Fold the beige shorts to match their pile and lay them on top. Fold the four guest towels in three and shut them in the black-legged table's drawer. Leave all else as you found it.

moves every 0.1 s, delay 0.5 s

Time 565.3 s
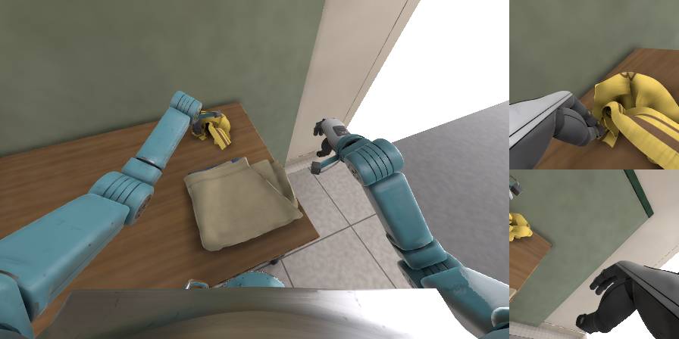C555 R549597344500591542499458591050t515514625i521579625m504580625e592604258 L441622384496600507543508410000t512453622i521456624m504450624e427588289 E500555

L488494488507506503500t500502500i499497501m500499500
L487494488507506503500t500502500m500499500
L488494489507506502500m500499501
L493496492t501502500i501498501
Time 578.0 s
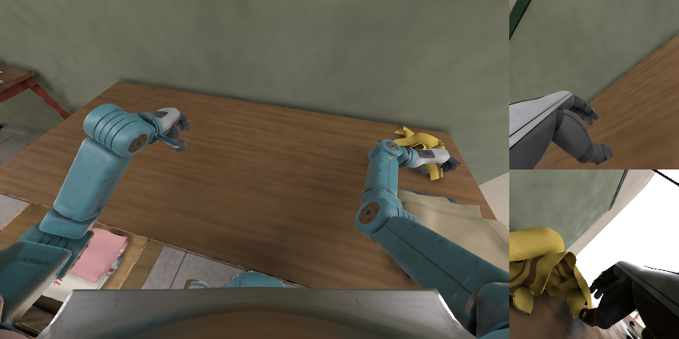C555 R658624340570571490570430490030t515524624i521569625m504569625e573596283 L446593346499597526501526403050t515486625i521420625m505420625e402594268 E500555

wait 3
R500500499t500505500i500495500m500496500
R500501499500500499500
R499502498t500505500i500495500m500496500
Rt500504500i500495500m500496500
R499501499t500504500i500495500m500496500
Rt500504500i500494500m500496500
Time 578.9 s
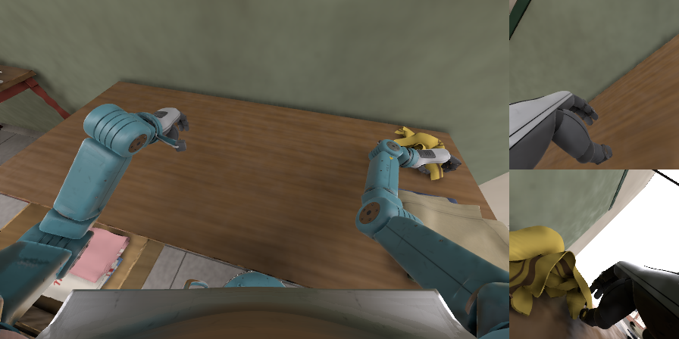C555 R658624340570571490570430490030t515525624i521569625m504569625e573596282 L446593346499597526501526403050t515486625i521420625m505420625e402594268 E500555

R500501499t500504500i500494500m500496500
R500501499t500504500i500494500m500496500
R500501499t500504500i500494500m500496500
R499501499t500505500i500494499m500495500
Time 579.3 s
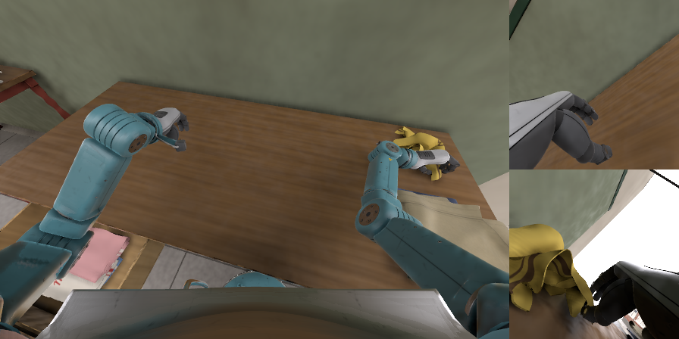C555 R658624339570570490570429490018t515531624i521562626m504564625e573597282 L446593346499597526501526403050t515486625i521420625m505420625e402594268 E500555

Rt500505500i500494499m500495500
Rt500505500i500494499m500495500
Rt500507500m500495500
Rt500503499m500494500
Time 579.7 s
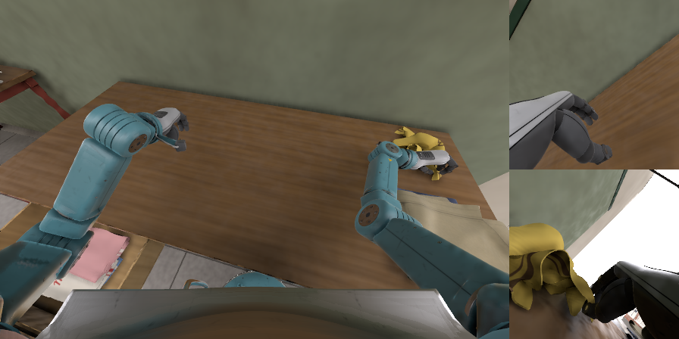C555 R658625339570571490570429490007t515535624i521555626m504559625e573597282 L446593346499597526501526403050t515486625i521420625m505420625e402594268 E500555

Ri499497499m500494499
Rt500512496i499492497m501496498
Rt502527490i498484493m501493496
Rt504540481i497475488m501490493
